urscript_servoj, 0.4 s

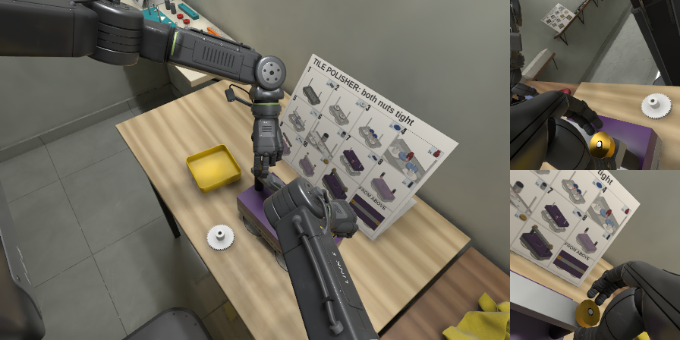R joints 40 30 -75 99 7 -78 85, 505 -99 172, 5 0 -100, 97 -22 4, 36, tips 13 15 105, 20 64 105, 5 64 106, -8 34 55, -18 33 48. L joints 60 25 -85 56 111 -75 -102, 495 112 172, -4 0 -100, 55 83 -3, 36, tips 13 -15 105, 20 -64 106, 5 -64 105, -8 -34 56, -18 -33 50. Torso joints 941. Base. Camera 213 -239 724, 38 49 -79, 80 -60 0
servoj([0.7022, 0.5313, -1.3064, 1.7289, 0.1232, -1.3527, 1.4776]) # right
rq_move(141) # right
set_thumb([0.013, 0.015, 0.105]) # right
set_index([0.020, 0.064, 0.105]) # right
set_middle([0.005, 0.064, 0.106]) # right
set_ring([-0.008, 0.034, 0.055]) # right
set_little([-0.018, 0.033, 0.048]) # right
servoj([1.0521, 0.4278, -1.4788, 0.9713, 1.9415, -1.3130, -1.7854]) # left
rq_move(140) # left
set_thumb([0.013, -0.015, 0.105]) # left
set_index([0.020, -0.064, 0.106]) # left
set_middle([0.005, -0.064, 0.105]) # left
set_ring([-0.008, -0.034, 0.056]) # left
set_little([-0.018, -0.033, 0.050]) # left
set_torso([0.941])
set_base([0.000, 0.000, 0.0000])

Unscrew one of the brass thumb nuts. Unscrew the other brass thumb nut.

servoj([0.7021, 0.5315, -1.3060, 1.7239, 0.1244, -1.3482, 1.4749]) # right
set_thumb([0.013, 0.016, 0.105]) # right
set_index([0.020, 0.063, 0.105]) # right
set_middle([0.006, 0.064, 0.106]) # right
set_ring([-0.008, 0.034, 0.056]) # right
set_little([-0.018, 0.033, 0.050]) # right
servoj([1.0515, 0.4256, -1.4786, 0.9648, 1.9406, -1.3140, -1.7877]) # left
set_thumb([0.013, -0.014, 0.105]) # left
set_ring([-0.008, -0.034, 0.055]) # left
set_little([-0.018, -0.033, 0.049]) # left
